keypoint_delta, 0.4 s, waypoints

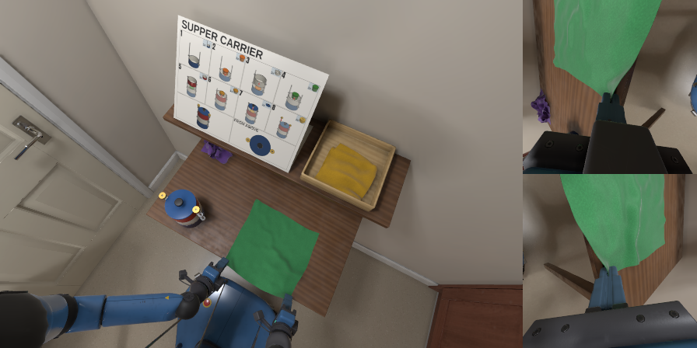R 111 1015 -50, 26 71 66, 33 -70 63, 2. L -124 1016 75, 38 71 60, -33 71 -63, 2. Base. Camera 1037, 2 92 40, 100 -2 0

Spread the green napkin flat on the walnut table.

R498502499501503496503497502 L500503499497503497499497503 B500500500
